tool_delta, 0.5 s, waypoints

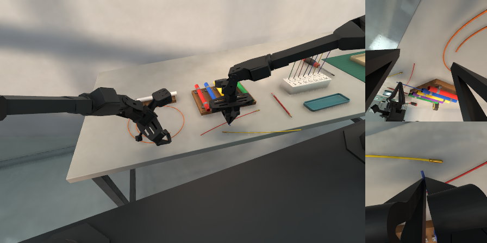R 137 482 480, 0 100 0, -98 0 -22, 1. L -101 440 394, 42 88 24, -51 2 86, 66. Camera 524, -6 70 71, 100 9 0

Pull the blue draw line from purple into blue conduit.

R444498507500500501499 L500500500500500500500
